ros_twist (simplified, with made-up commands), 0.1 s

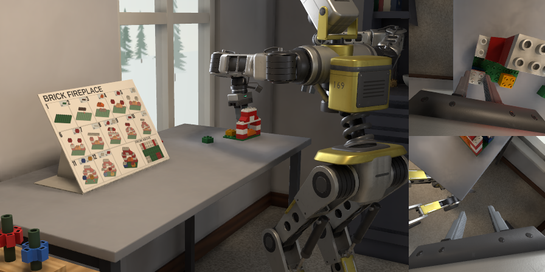R 391 -196 182, 3 23 -97, 99 -16 0, 50. L 523 35 49, -12 -5 -99, -37 93 0, 31. Base. Camera -1263 1273 479, 84 -50 -22, -51 -86 0

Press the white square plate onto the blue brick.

right_twist: {linear: {x: 0.000, y: 0.000, z: 0.000}, angular: {x: 0.00, y: 0.00, z: 0.00}}
right_gripper: {position: 0.050}
left_twist: {linear: {x: 0.000, y: -0.001, z: -0.018}, angular: {x: 0.00, y: 0.00, z: 0.00}}
left_gripper: {position: 0.000}
cmd_vel: {linear: {x: 0.000, y: 0.000}, angular: {z: 0.00}}
